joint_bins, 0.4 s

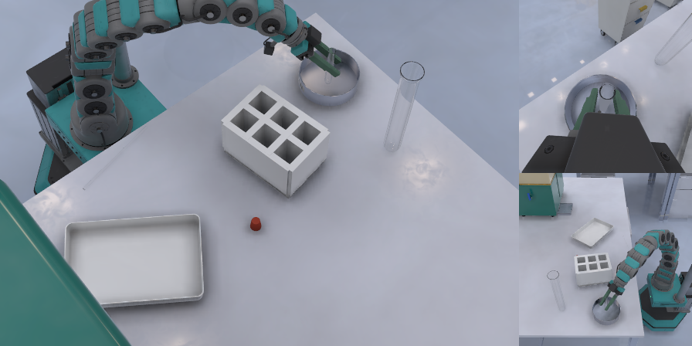R joints -62 3 12 18 -33 18 14, 525 443 833, 51 48 -71, 68 -73 0, 29. Torso joints 183. Camera 1335 -492 2391, -38 33 -86, 64 77 1

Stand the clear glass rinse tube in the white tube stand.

128 128 128 128 128 128 128 127 128
